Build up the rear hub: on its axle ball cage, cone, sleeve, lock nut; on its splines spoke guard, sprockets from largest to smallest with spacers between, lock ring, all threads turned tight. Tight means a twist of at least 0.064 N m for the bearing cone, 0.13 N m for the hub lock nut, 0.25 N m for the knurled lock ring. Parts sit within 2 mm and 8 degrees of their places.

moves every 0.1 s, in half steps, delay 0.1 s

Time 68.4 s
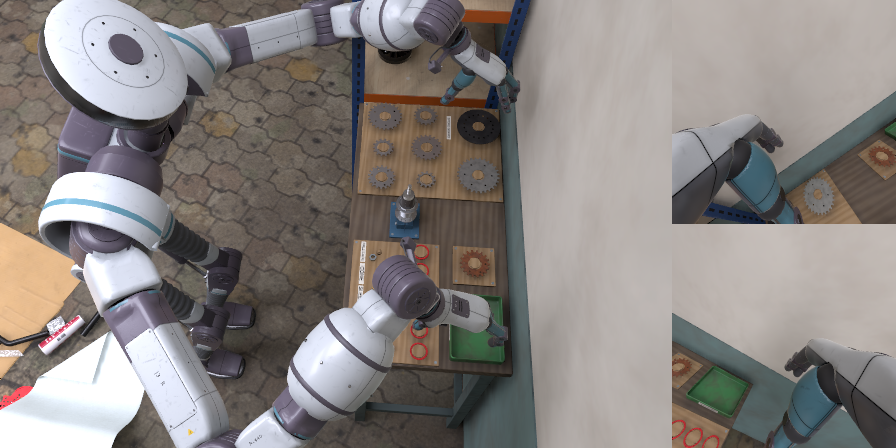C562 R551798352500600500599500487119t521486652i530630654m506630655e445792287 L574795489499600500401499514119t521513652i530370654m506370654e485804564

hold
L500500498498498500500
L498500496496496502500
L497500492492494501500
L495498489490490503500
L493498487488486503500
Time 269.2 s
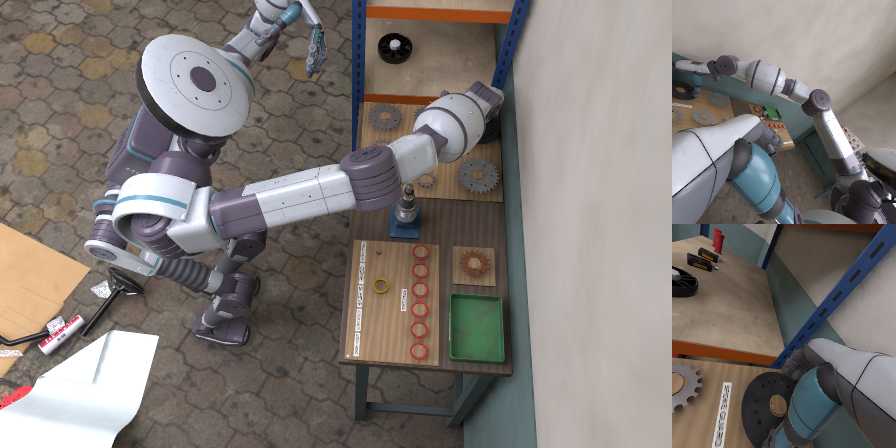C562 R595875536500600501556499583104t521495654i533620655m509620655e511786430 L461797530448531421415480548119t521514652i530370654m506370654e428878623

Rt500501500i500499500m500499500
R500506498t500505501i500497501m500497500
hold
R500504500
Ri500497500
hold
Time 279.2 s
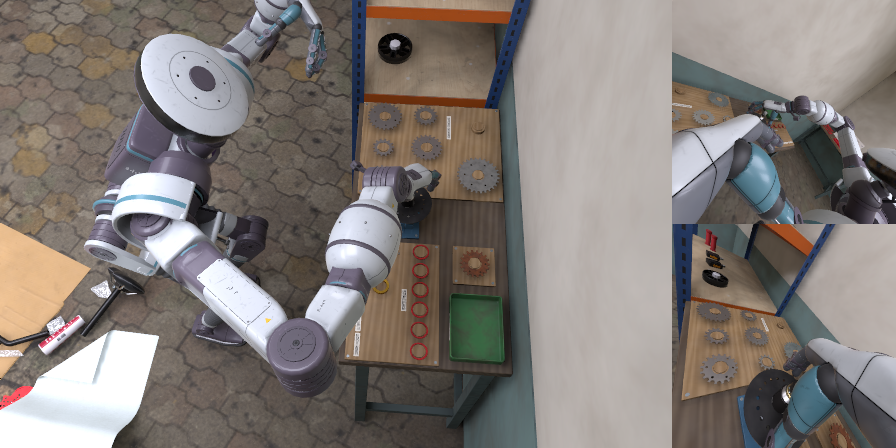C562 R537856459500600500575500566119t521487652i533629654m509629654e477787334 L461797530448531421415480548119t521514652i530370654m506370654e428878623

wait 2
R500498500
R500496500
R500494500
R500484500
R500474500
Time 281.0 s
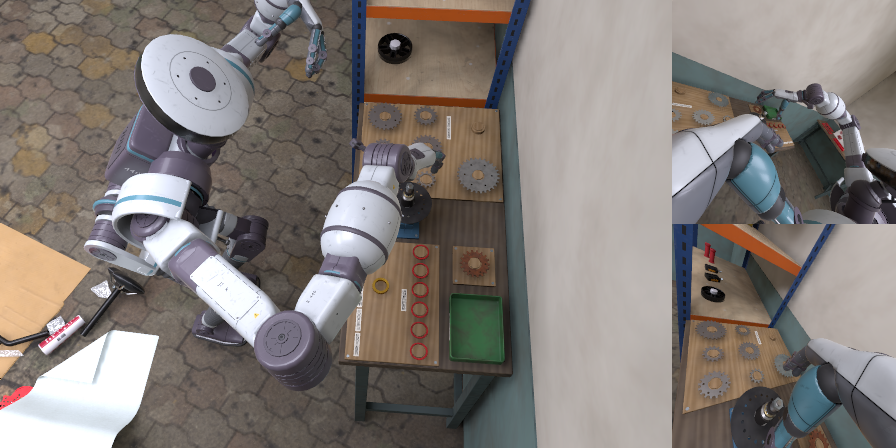C562 R537834459500600500575500566119t521488652i533629654m509629654e474778335 L461797530448531421415480548119t521514652i530370654m506370654e428878623

R509474505t500507501i500494500m500494500
R523474513i500495500m500494500e512484520
R538484521i500496500m500495500e523488529
R559496533500498500500e539494545
R575508543e550506552
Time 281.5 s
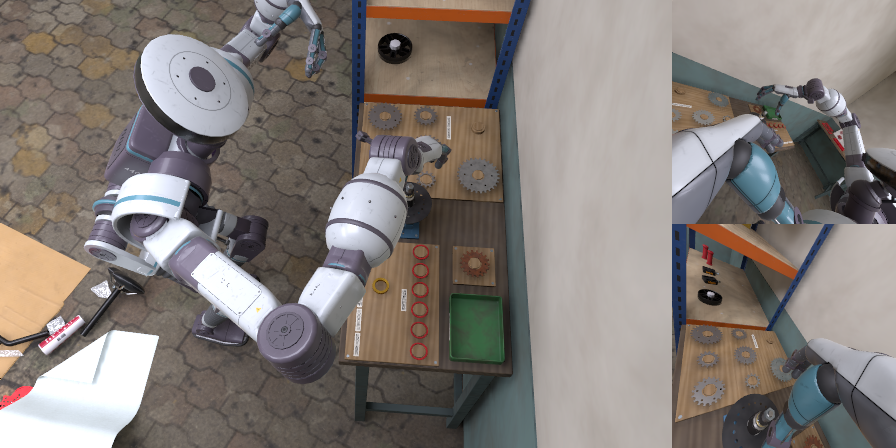C562 R543829462499600500575500566106t521495653i533621654m509621654e479775341 L461797530448532421415480548119t521514652i530370654m506370654e428878623

R585524550500496498500t500498500i500498501m500498501e557514561
R587540550500496498500t500505501i500495501m500495501e559524563
R581556546500496498500t500500499i501500500m500500501e556534559
R576568541500496498500t500503500i500499500m500499500e550540554
R572578539t500505500i500498500m500498500e545544550
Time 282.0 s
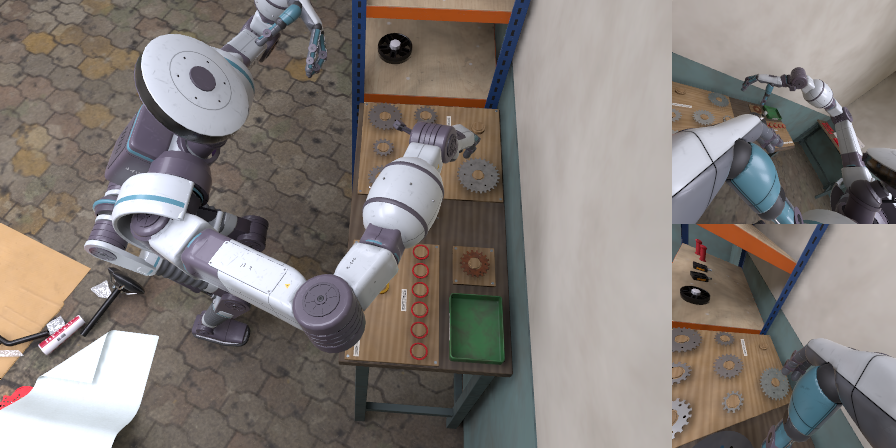C562 R563837474499600500573501569098t522498655i533617655m509617655e491780354 L461797530448532421415480548119t521514652i530370654m506370654e428878623

R570580538500496498500t500498500i500502500m500502500e544546553
R568578538t500498499
R566578538500496498500
R561572533
R551562528500498496500e525540543
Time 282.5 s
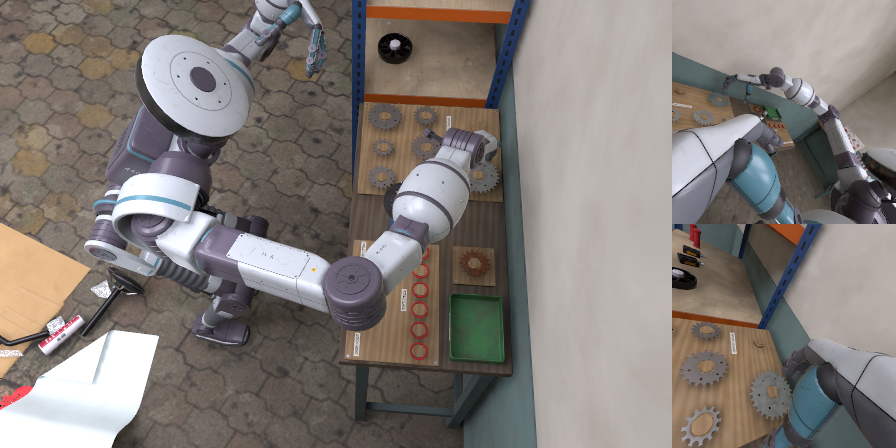C562 R581857484499600500570501571102t521497653i534620655m509620655e503793369 L461797530448532421415480548119t521514652i530370654m506370654e428878623

R536544520e516524532
R523526513e510518519
R511514505500500498500e505512509
Re502500504
hold
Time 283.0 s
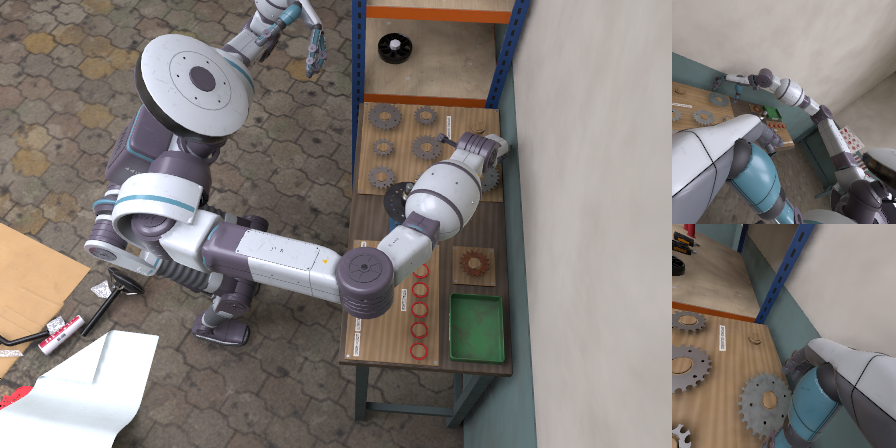C562 R590868489499600500570501572103t521496653i534620655m509620655e507800377 L461797530448532421415480548119t521514652i530370654m506370654e428878623

hold
hold
hold
R499508508
R500518516
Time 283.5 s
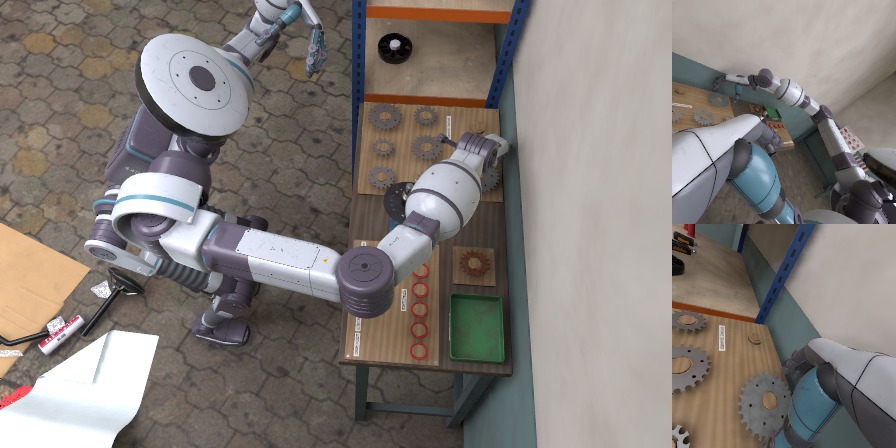C562 R590868489500600500570500572103t521496653i534620655m509620655e507800377 L461797530448531421415480548119t521514652i530370654m506370654e427878623

R500528520
R500534516
R499532508
R500524502
R500512500
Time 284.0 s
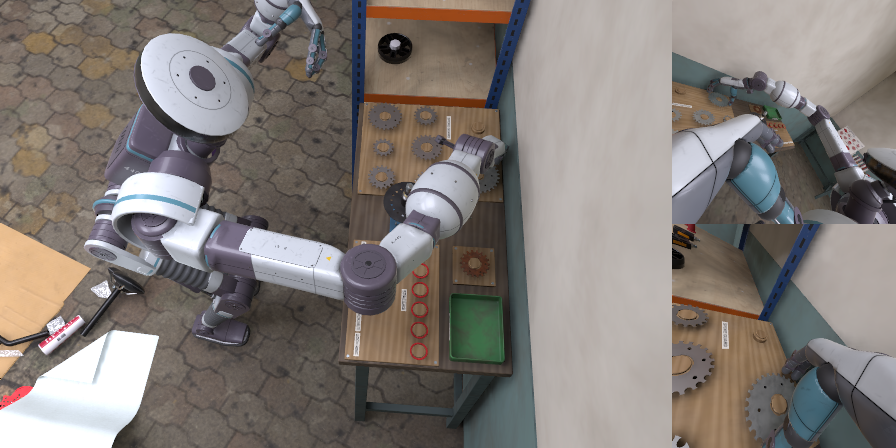C562 R590875493500600500570500572103t521496653i534620655m509620655e509804380 L461797530448531421415480548119t521514652i530370654m506370654e428878623

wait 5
Rt500503501m500499500
Rt500506500i500496499m500496499
Rt500510500i500493500m500492500
Rt500511500i500501500m500501500
Rt500511500
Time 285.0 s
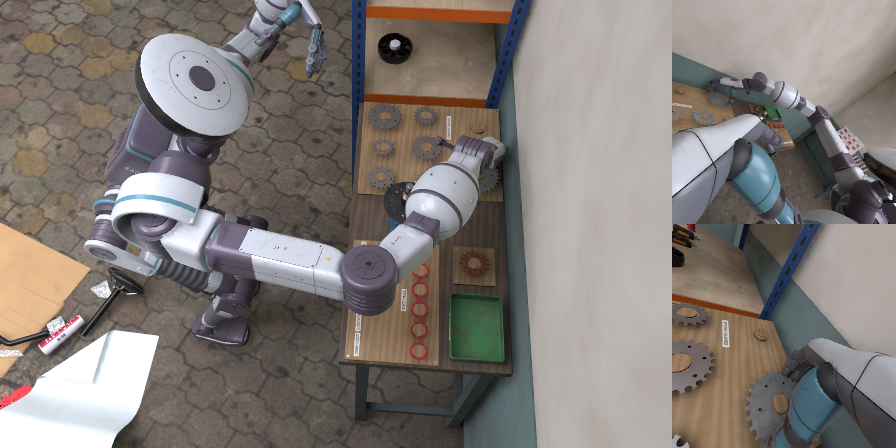C562 R590876493500600500570500572093t521502653i534616654m509616654e509804380 L461797530448531421415480548119t521514652i530370654m506370654e428878623

Rt500505501i500496500m500497500
Rt500505501i500492500m500493500
Rt500505501
Rt500507500i500496500m500495500
hold
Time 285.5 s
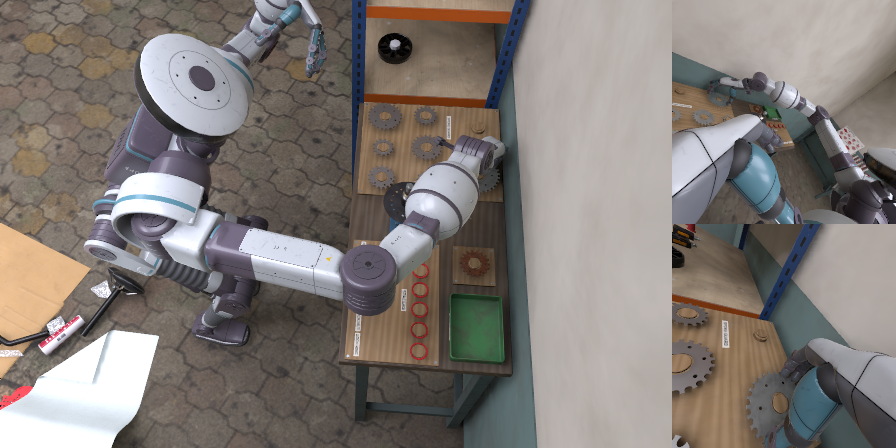C562 R590875493500600500570500572088t521505654i534612655m509615655e509804380 L461797530448531421415480548119t521514652i530370654m506370654e428878623

Rt501509500i500497501m500495500
hold
Rt501511501m500494500
Rt501512500i499497500
hold
Rt501514500i499496500m500492500
hold
Rt501516500
hold
R502502500t501518500i500494500m500490499
hold
R500500502t501520499m500489499
R500496500
R500494500t501522499i499493500m500489499
R500490500
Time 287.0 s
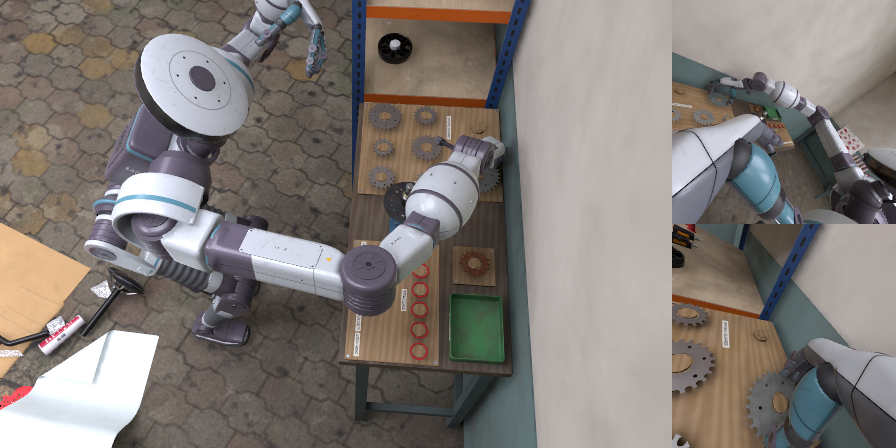C562 R590875493500600500569500572087t521506653i534611655m509615654e509804380 L461797530448531421415480548119t521514652i530370654m506370654e428878623

R500486502t501524499i499491500m500487499e500488502
R500472500e498480500
R498458498t501526499i499490500m500486499e496478496
R487446492e492474485
R474444485t501528498i499489500m500485499e485468472
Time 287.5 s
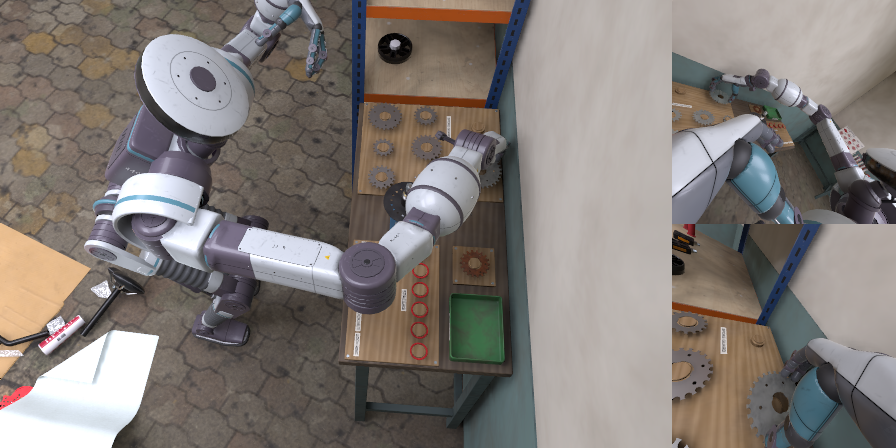C562 R589867493500600500570500572087t521506654i533611655m508616654e508800379 L461797530448531421415480548119t521514652i530370654m506370654e428878623

R459436473e479460459
R446438463e472458448
R438432461e465454441
R434430460e463458441
R434428458e460460443
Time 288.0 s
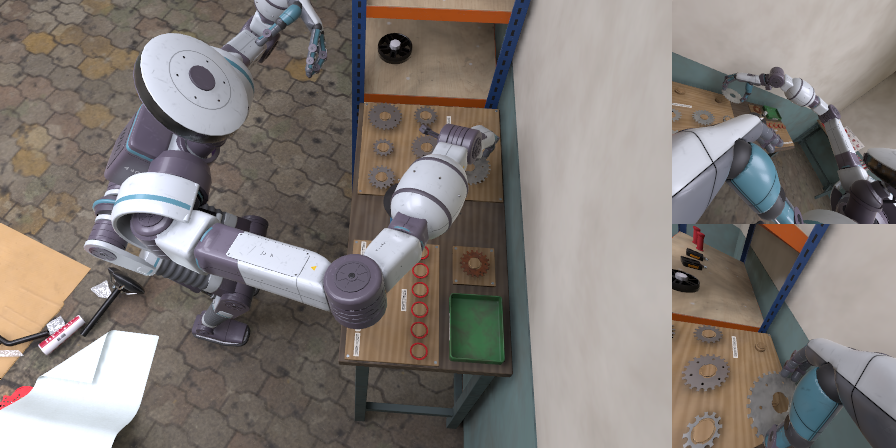C562 R577852485501600500570499572086t521506654i533611655m508616655e502790368 L461797530448531421415480548119t521514652i530370654m506370654e427878623

R434430458e458460445
R432430458e454460444
R429434455e452464444
R423448451e449474440
R421456449e447480439
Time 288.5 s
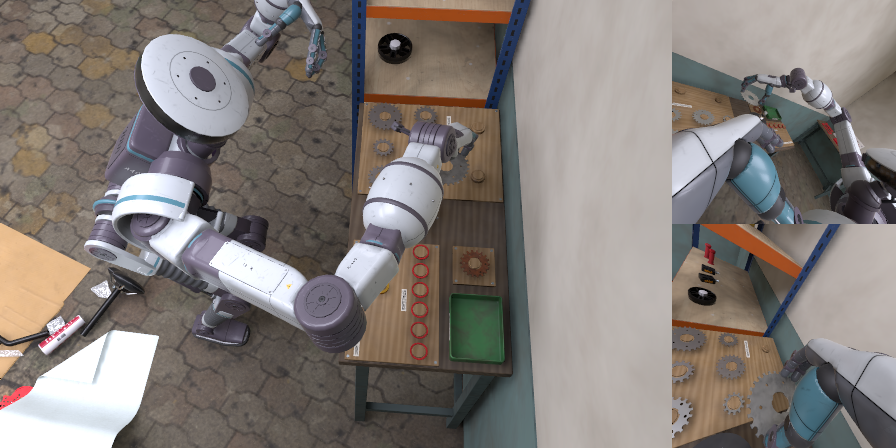C562 R559834473501600500570499572086t521506654i533611655m508616655e490780353 L461797530448531421415480548119t521514652i530370654m506370654e428878623

R419476448e445490437
R425486451e446494441
R438502461e457502453
R455512473e470506466
R474530483e484514478
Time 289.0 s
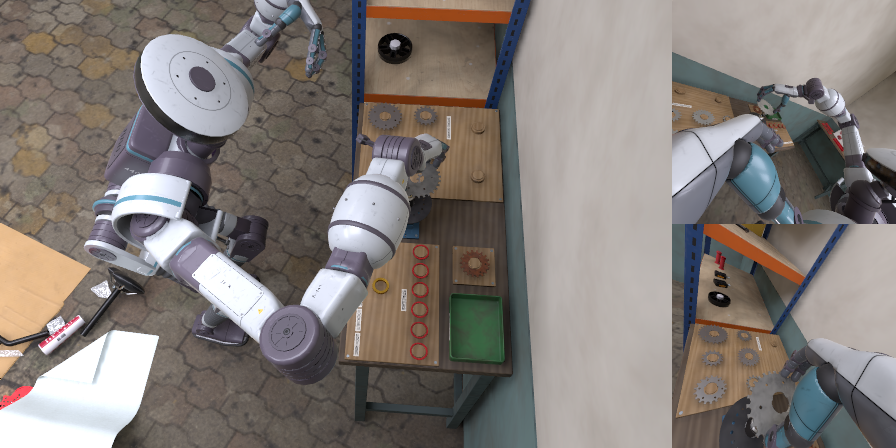C562 R539830461501600500570499572086t521506654i533611655m508616655e475778336 L461797530448531421415480548119t521514652i530370654m506370654e428878623

R487540490e493514487
R495540495e499514492
R498530500e502512496
R500516502e502506498
hold
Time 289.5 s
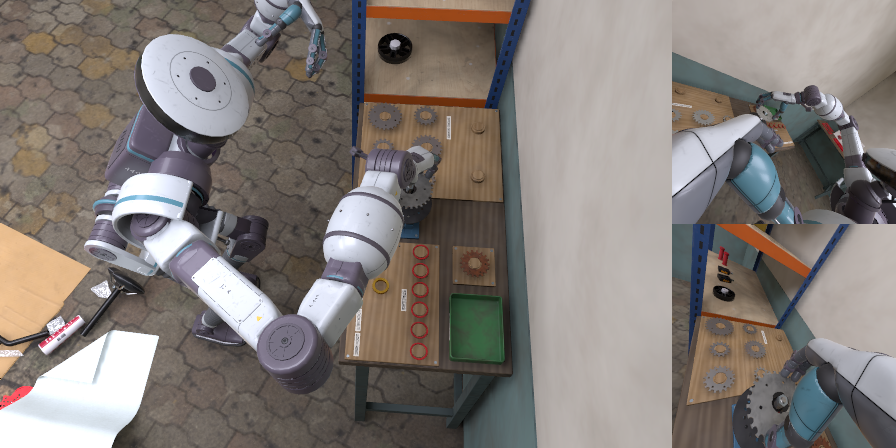C562 R537839459500600500570500572086t521506654i533611655m508616655e474781334 L461797530448531421415480548119t521514652i530370654m506370654e428878623

R500498500
hold
hold
hold
R500512500500498500500
R500522498
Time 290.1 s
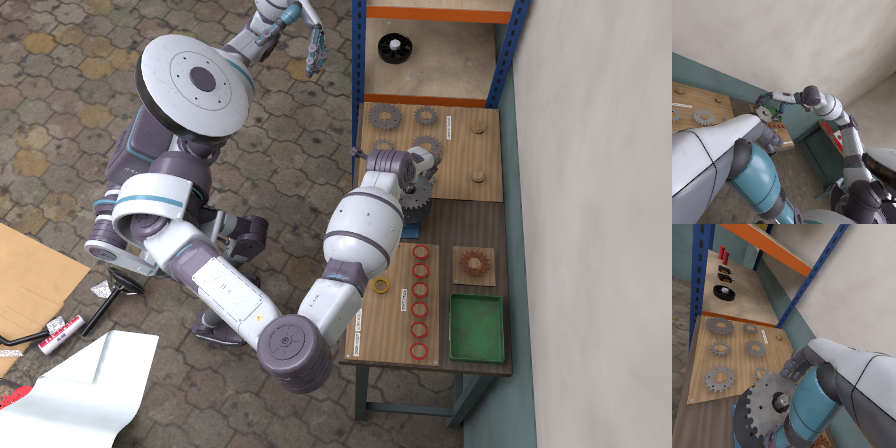C562 R537839459500600500570500572086t521506654i533611655m508616655e474781334 L461797530448531421415480548119t521514652i530370654m506370654e428878623

R500526498
R500522498
R498516500
R500512500
hold
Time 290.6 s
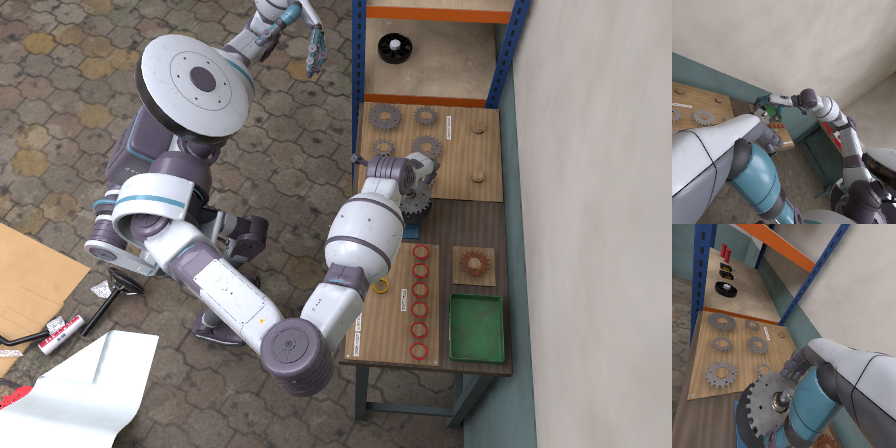C562 R537845459500600500569500572086t521506654i533611655m508616655e475785333 L461797530448531421415480548119t521514652i530370654m506370654e428878623

hold
hold
hold
hold
R500506500
R500512502
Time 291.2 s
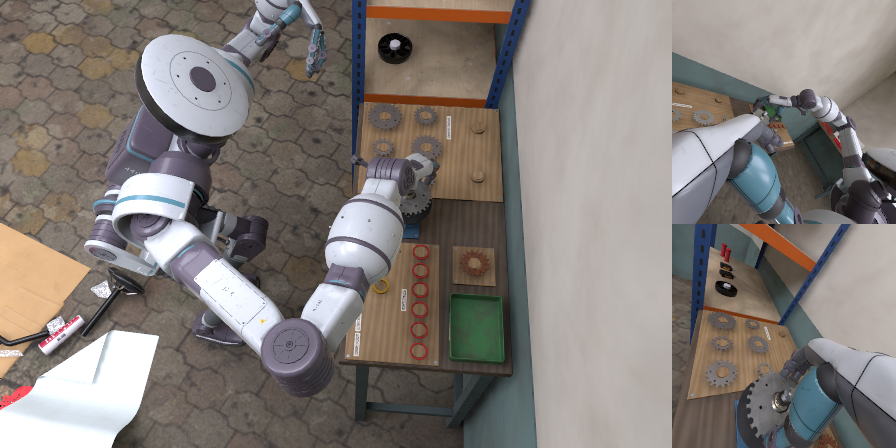C562 R537845459500600500569500572086t521506654i533611655m508616655e475785333 L461797530448531421415480548119t521514652i530370654m506370654e428878623

hold
R502502500500498500500
R502498500500496500500
R502500502500494500500
R500500502500498500500e498496498
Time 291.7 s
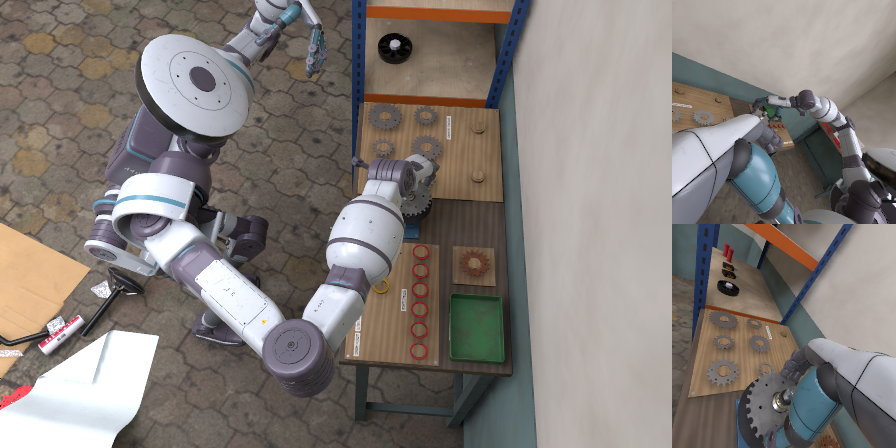C562 R537847459500600500568500574086t522506654i533611655m508616655e476786333 L461797530448531421415480548119t521514652i530370654m506370654e428878623

R498500502502504500500e496490500
R498500500500508500500e498494500
R498500500500508500500e498498498
R498500498500502500500e498500498
R500500496500496500500e496498498
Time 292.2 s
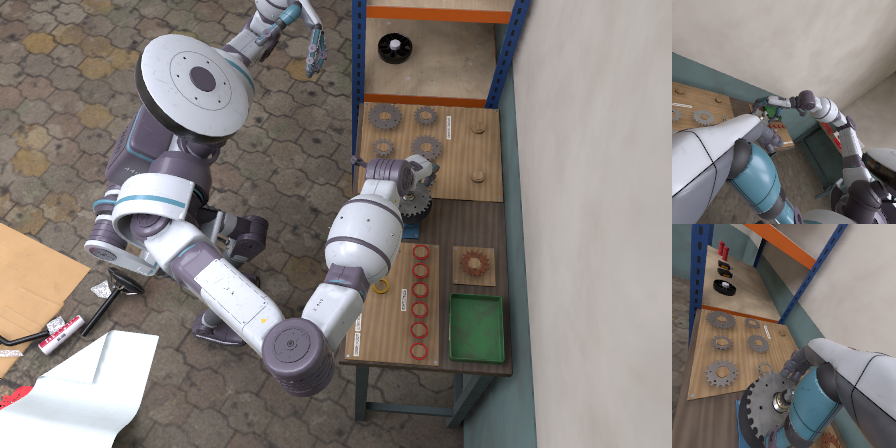C562 R537847459500600500570500571086t521506654i533611655m508616655e475785333 L461797530448531421415480548119t521514652i530370654m506370654e428878623

R502500498500492500500e498500498
R502500498500492500500e500506498
R502500500500498500500
R502502500500504500500
R502502500500506500500
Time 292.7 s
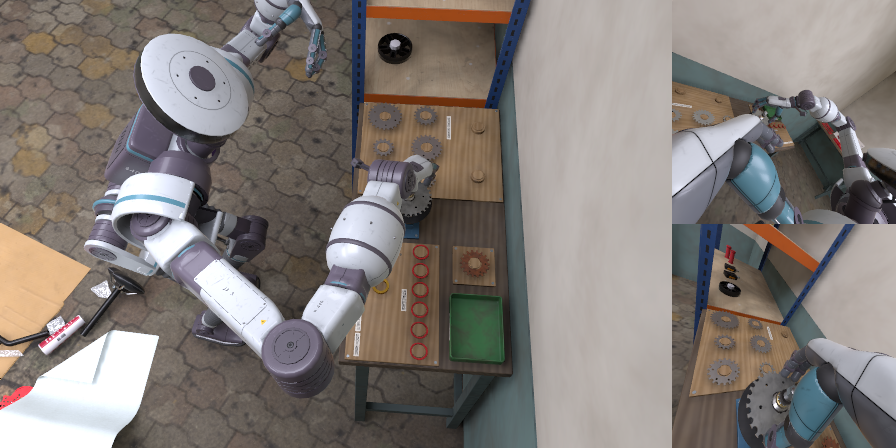C562 R537847459500600500567500574086t522506654i533611655m508616655e475785333 L461797530448531421415480548119t521514652i530370654m506370654e428878623

R500502500
hold
hold
hold
R500510500
R500522500
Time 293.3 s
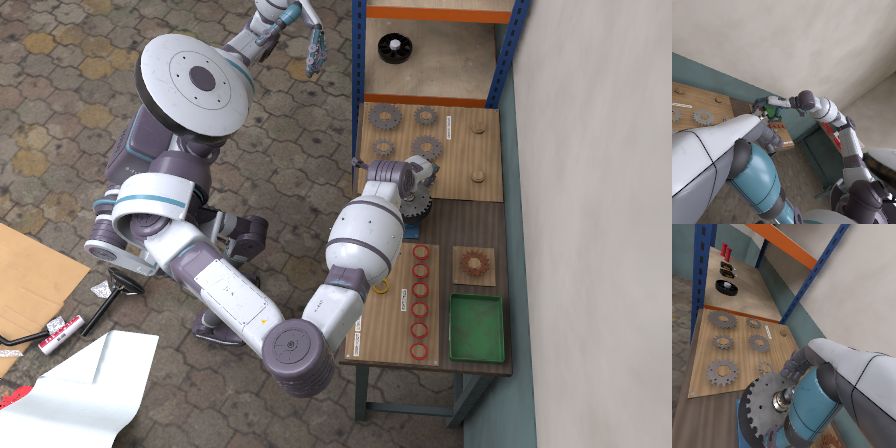C562 R537848459500600500569500573086t522506654i533611655m508616655e476785333 L461797530448531421415480548119t521514652i530370654m506370654e428878623

R500530500
R500528500
R500520500
R500512500
hold
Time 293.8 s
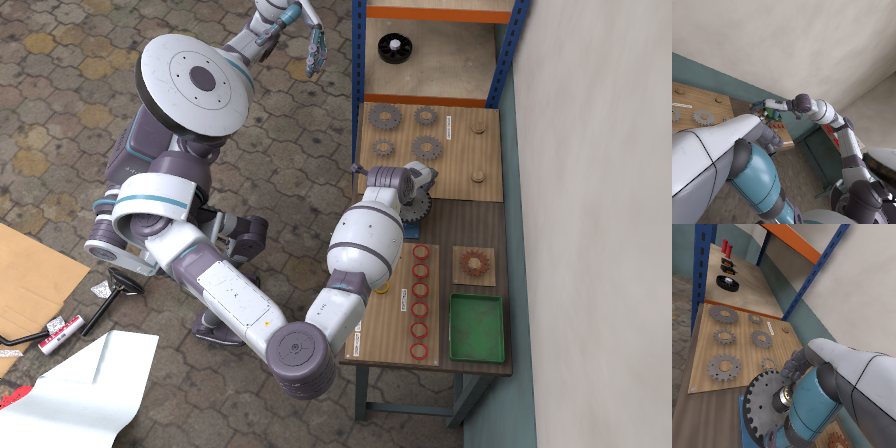C562 R537854459500600500569500573086t522506654i533611655m508616655e477789333 L461797530448531421415480548119t521514652i530370654m506370654e428878623

hold
R500502500
Rt501518501i500495502m500491500
Rt500497502i500507502m501503501
Rt500488500i500512500m501511500
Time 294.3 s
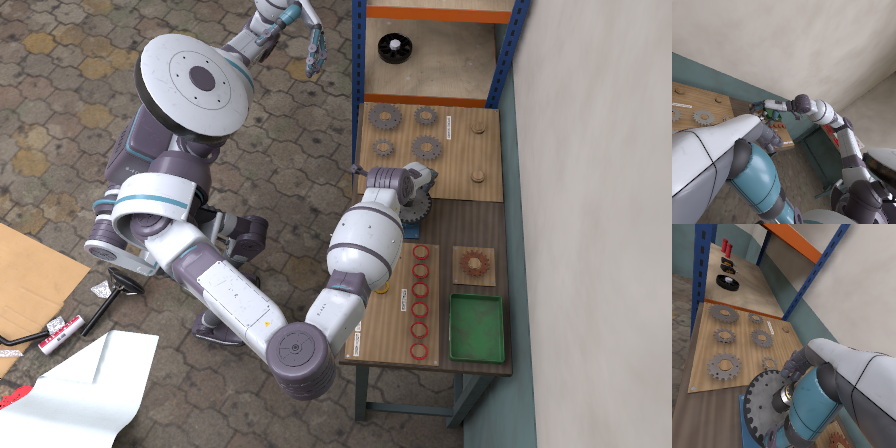C562 R537854459500600500569500573086t522507655i533611657m508616655e476789333 L461797530448531421415480548119t521514652i530370654m506370654e428878623

Rt500484499i500513499m501513500
Rt500478495i500511497m500510499
Rt500483495i500508498
Rt500494498i500503499
Rt500502501
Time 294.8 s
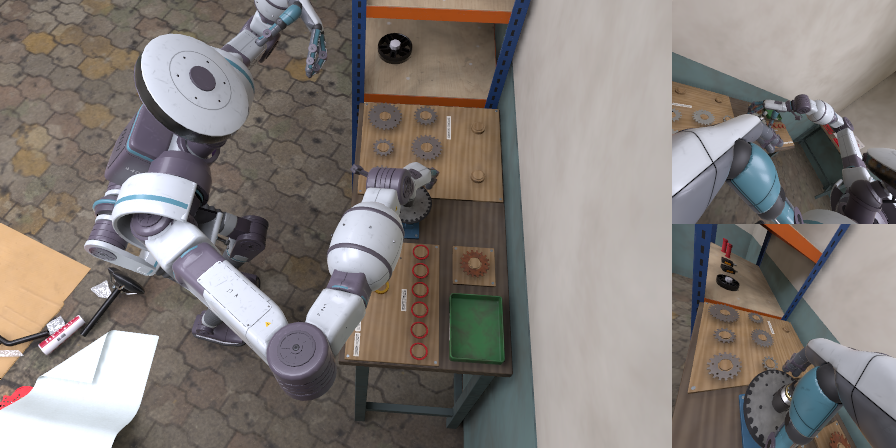C562 R537855459500600500569500573119t522484651i533626655m509629655e477790333 L461797530448531421415480548119t521514652i530370654m506370654e428878623

hold
hold
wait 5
R500498500
R500496500e500490504
R500494500
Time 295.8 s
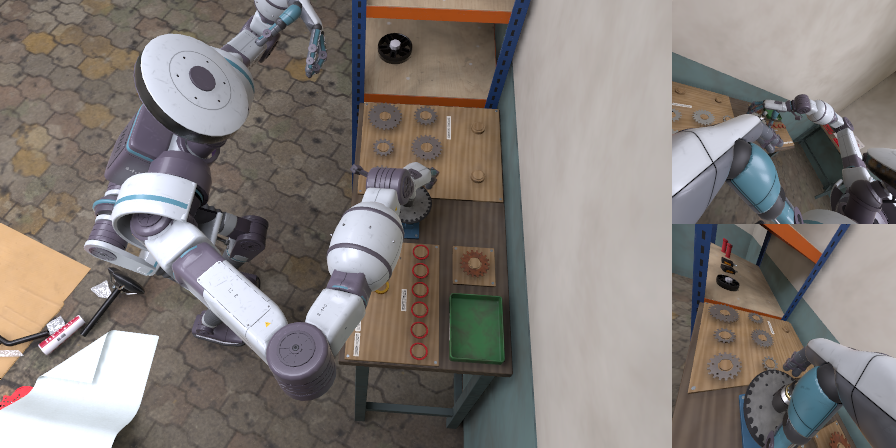C562 R537855459500600500569500573119t522488652i534628654m509629654e477789333 L461797530448531421415480548119t521514652i530370654m506370654e428878623

R500486500
R500474500
R500458500
R500446500
R500440500e492470503
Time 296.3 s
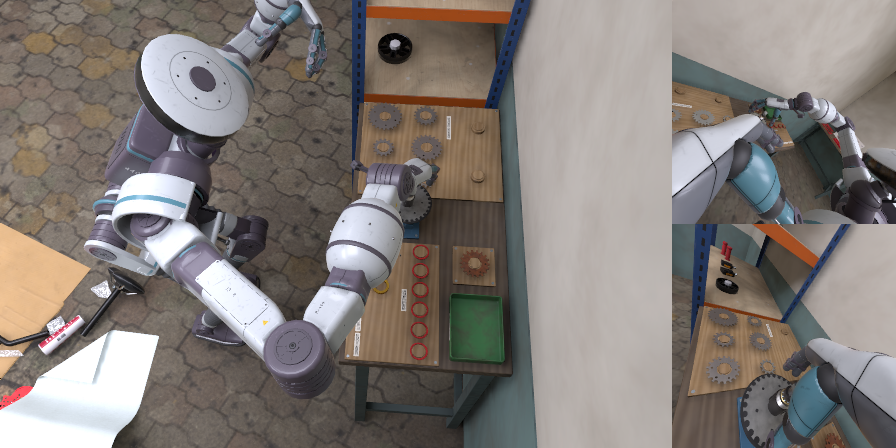C562 R537849459500600500569500573119t522488652i534628654m509629654e476786333 L461797530448531421415480548119t521514652i530370654m506370654e428878623

R500438502e493466507
R500446502e494474503
R500460500e496482504
R500480498
hold
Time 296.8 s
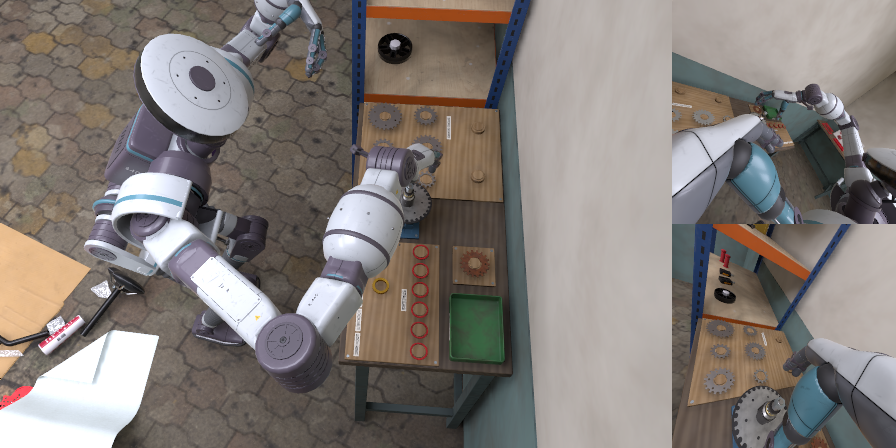C562 R537835459500600500569500573119t522488652i534628654m509629654e474780334 L461797530448531421415480548119t521514652i530370654m506370654e428878623

hold
hold
R500488498t500506501i500496500m500497500
R503476492t500510501i500492500m500493500
R506474481t500512501i500490500m500490500
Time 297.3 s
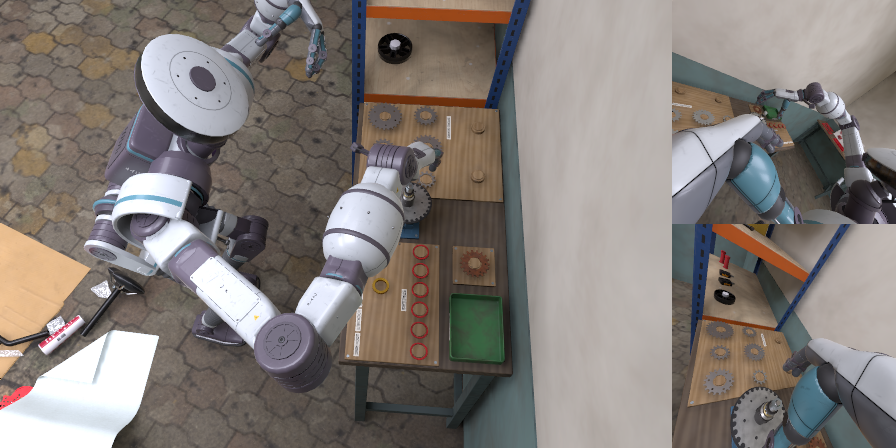C562 R537832458500600500569500572111t522493653i533623655m509626654e473779334 L461797530448531421415480548119t521514652i530370654m506370654e428878623

R508484467500502500500t500511500i500490500m500489500
R514498447500506500500t500510500i500490500m500489500e471506472
R518514434500510500500t499510500i500489500m500489500e466512468
R518534434500512500500t499511500i500489500m500489500
R517554440500514500500t500511500i500489500m500489500
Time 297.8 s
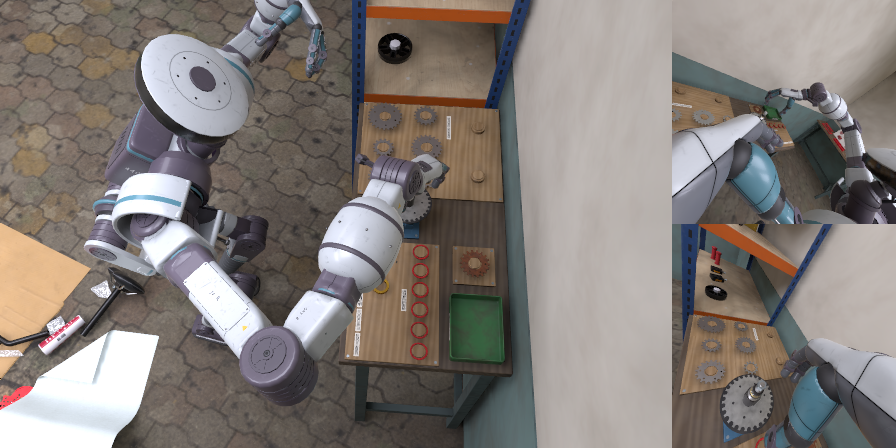C562 R541833445500600500573500568078t521510654i533607655m509608654e466782326 L461797530448531421415480548119t521514652i530370654m506370654e428878623

R514574449500516500500t500509500i500489500m500489500
R511590459500516500500t500508500i500489500m500489500e486536480
R508598467498516500500t500508500i500495500m500494500e492532485
R508596469498516500500t500502500i500495500m500495500e494538485
R507586473500514500500t500502500m500496500e495540487
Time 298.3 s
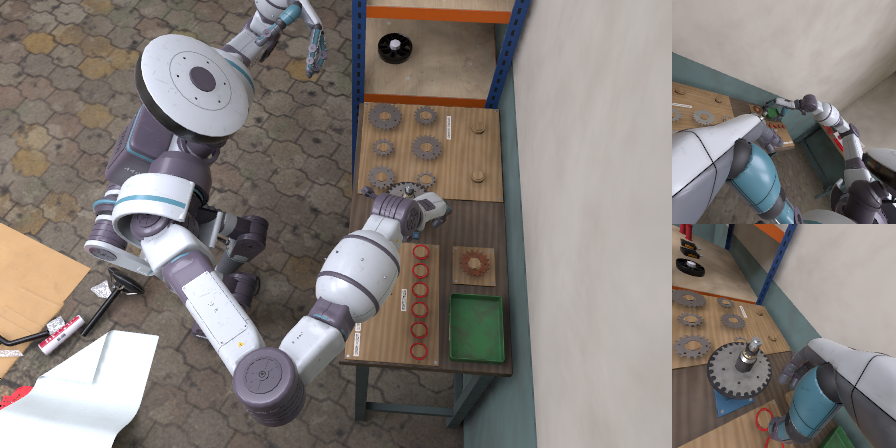C562 R544853435500600500582500558053t521522654i533594655m509596654e462790321 L461797530448531421415480548119t521514652i530370654m506370654e428878623

R507572477500510500500i500499500m500499500e497530492
R504552484500506500500t501509498i500496499m500496499
R501532490500504498500t500502500i500499500m500499500
R501516494t500505500i500497500m500497500
R500504498t500498501i500502501m500501501
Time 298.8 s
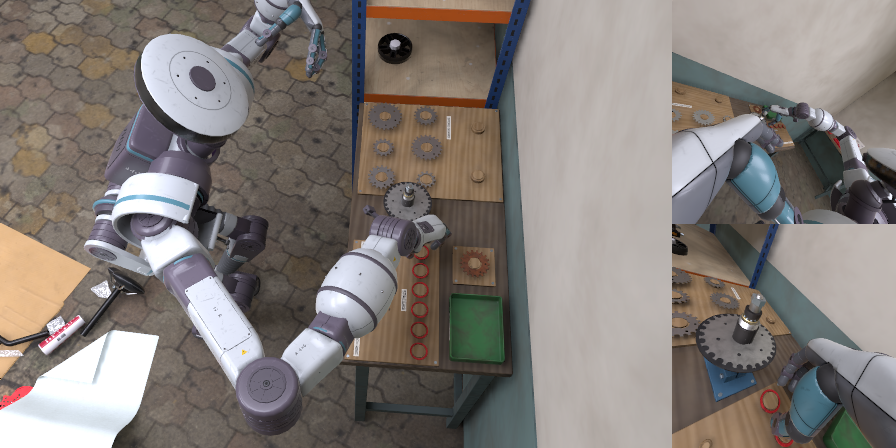C562 R545868430500600500586500552044t522526653i533590654m509591654e461797319 L461797530448531421415480548119t521514652i530370654m506370654e428878623

hold
Rm500501500
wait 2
R503508506
R506516515
R508524519
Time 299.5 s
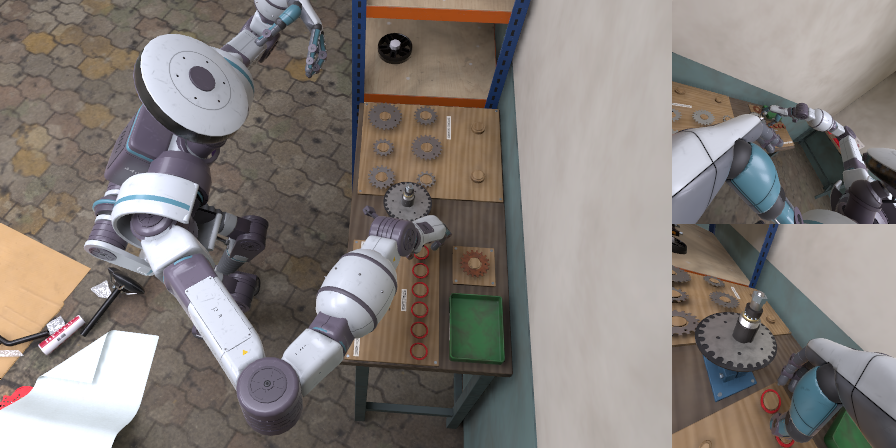C562 R545869431500600500586500552046t522525654i533592655m509592654e462798319 L461797530448532421415480548119t521514652i530370654m506370654e428878623

R508528517
R505532511
R502532502e509508507
R500528500e504504502
R500518500e502510500
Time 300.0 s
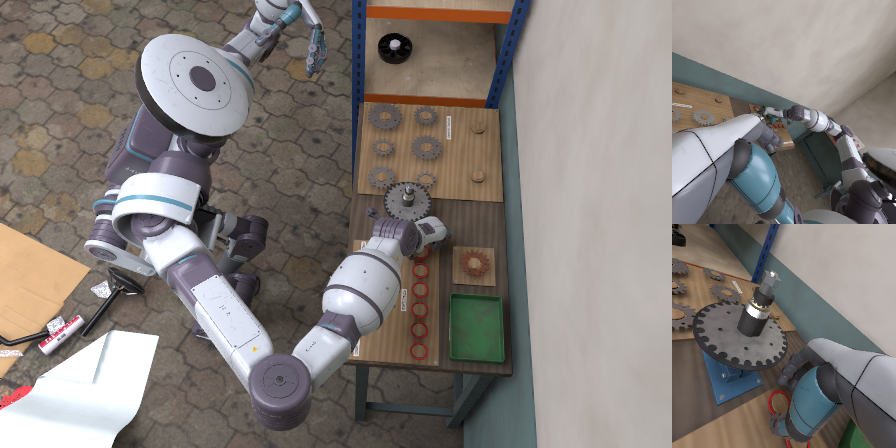C562 R547877434500600500586500552046t522525654i533592655m509592654e466801322 L461797530448531421415480548119t521514652i530370654m506370654e428878623

R498510500e502506502
Re500504500
R500504500t500498500
hold
hold
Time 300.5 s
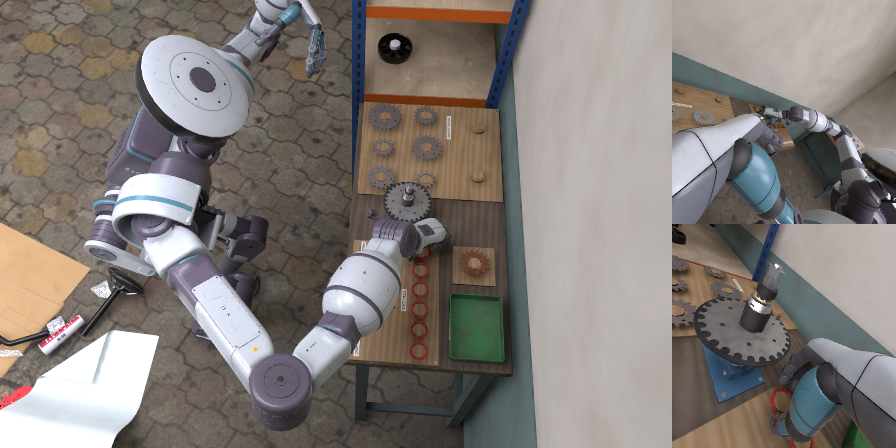C562 R546878434500600500586500552046t521525653i533592655m509592654e466802322 L461797530448531421415480548119t521514652i530370654m506370654e428878623

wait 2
Rt500503500i500495500m500497500
Rt500505500i500494500m500495500
Ri500494500m500495500
Rt500505500i500493500m500495500
Rt500505500i500494500m500495500
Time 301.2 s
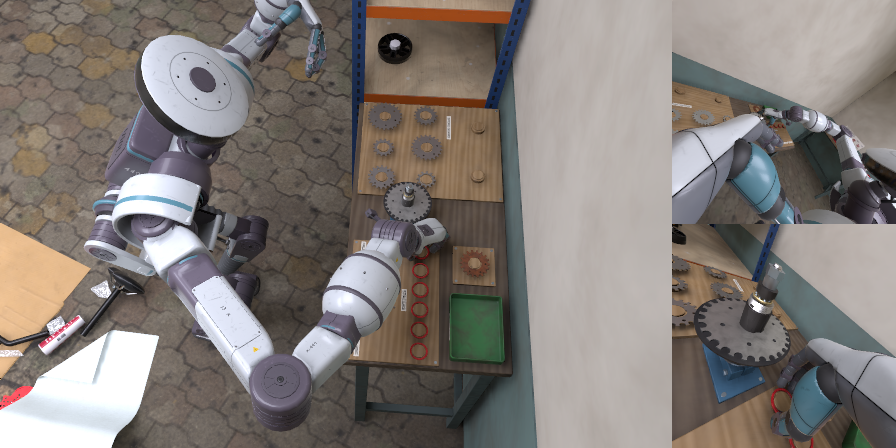C562 R546878434500600500586500552039t521527653i533586655m509587654e466802322 L461797530448531421415480548119t521514652i530370654m506370654e428878623

Rt500506500i500493500m500495500
Rt500501499i500499499m500495500
Rt500505499i500497499m500499500
Rt500506499i500497499m500500499
hold
hold
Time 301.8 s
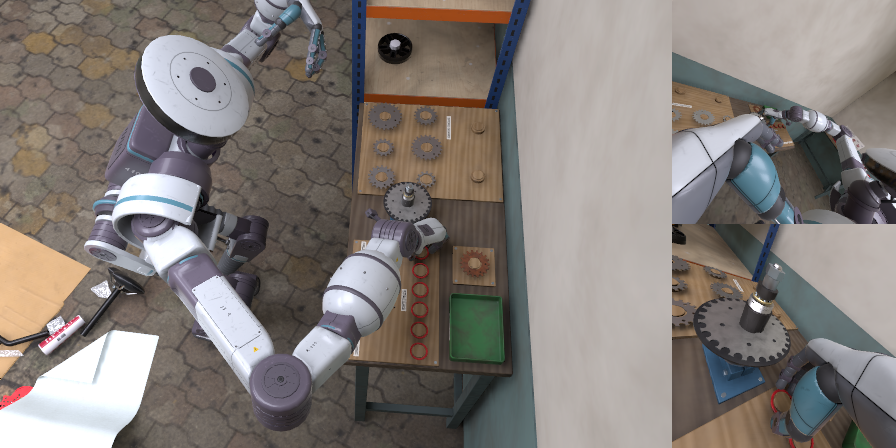C562 R546878434500600500586500552036t521527654i534582655m509583654e466802322 L461797530448531421415480548119t521514652i530370654m506370654e428878623

R502502500
R502500500
R500496500
R500492498
R500488498
R500480500
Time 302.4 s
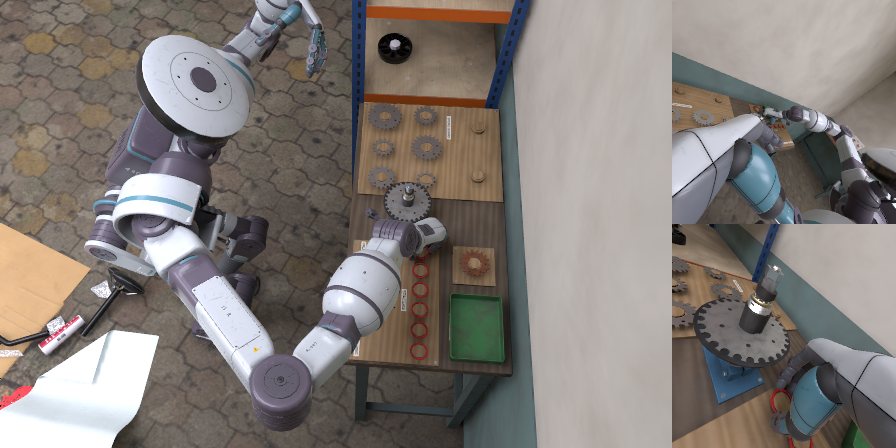C562 R547877434500600500586500552035t521528654i534582655m509584654e466802322 L461797530448531421415480548119t521514652i530370654m506370654e428878623

R500466502
R500444500e496468502
R500422500498498500500
R500408500500494500500t502505499m500498500
R500402500500492502500e488456501
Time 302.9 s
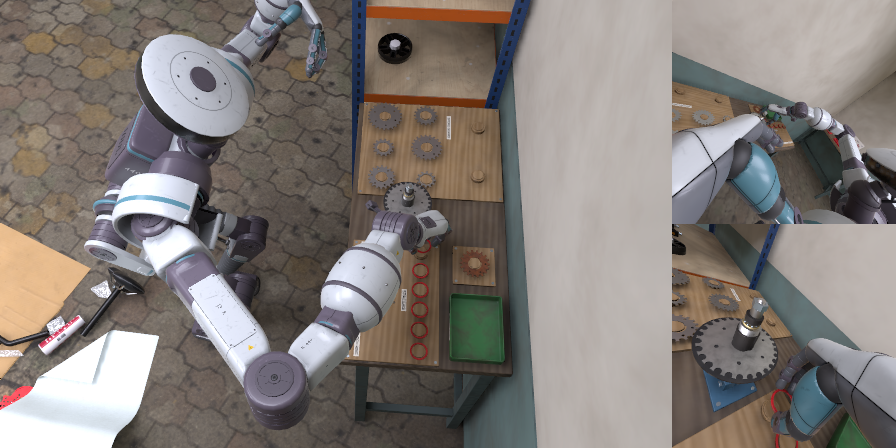C562 R547863434500600500585500553035t521528654i534582655m509584654e464794321 L461797530448531421415480548119t521514652i530370654m506370654e428878623

R500396500500490502500e488452503
R500396504500490500500e491458505
R497408512500492500500e497466508
R493422521500492500500e504464515
R488442537500494502500
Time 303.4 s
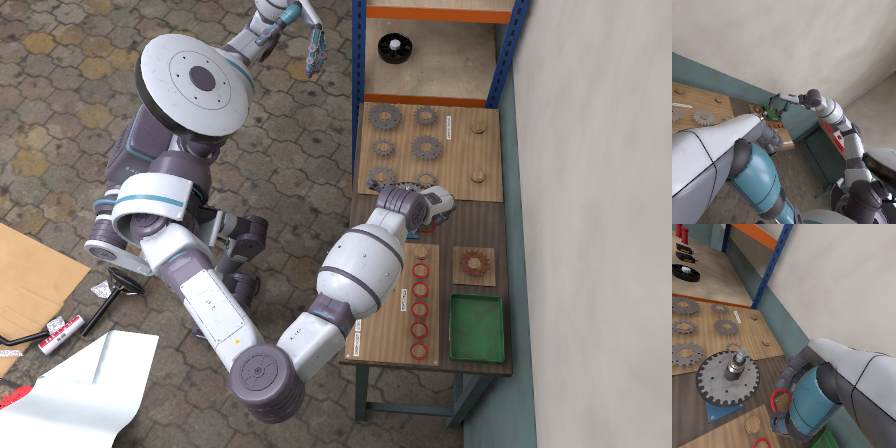C562 R546839435500600500581500559035t522527653i534582655m509584655e462785322 L461797530448531421415480548119t521514652i530370654m506370654e428878623

R482458552500494502500
R476476568500492500500
R473488577500492500500e536476538
R473498573500494500500e534480536
R479506560500496500500e529488530
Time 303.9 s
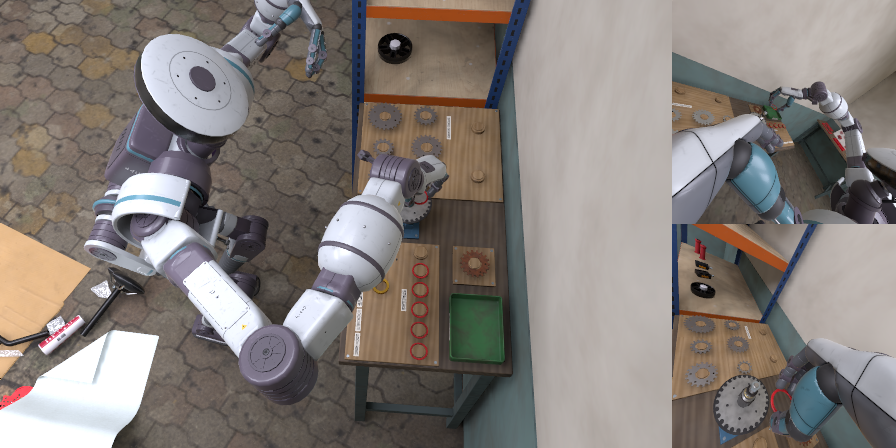C562 R541829449500600500577500564035t522527653i534582655m509584655e468778330 L461797530448532421415480548119t521514652i530370654m506370654e428878623

R485522543e522496521
R491536523e515504512
R495548509
R500554502
R500550500
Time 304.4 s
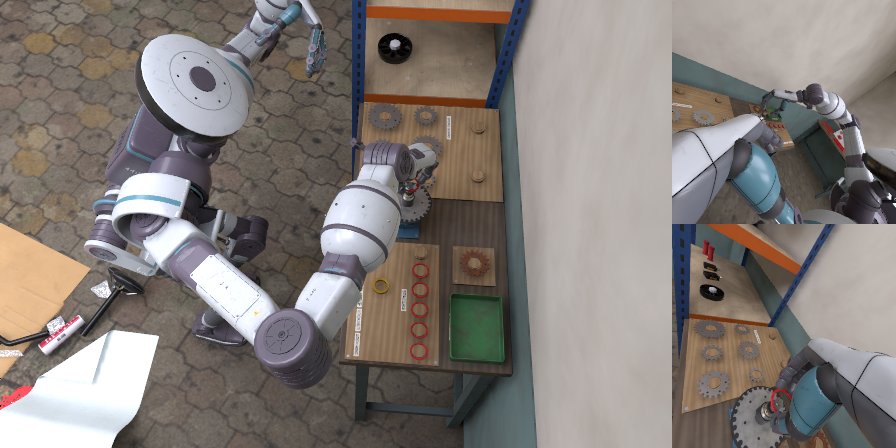C562 R537836459500600499576501565035t522527653i534582655m509584655e474778335 L461797530448531421415480548119t521514652i530370654m506370654e428878623

R500538500
R500524500
hold
hold
hold
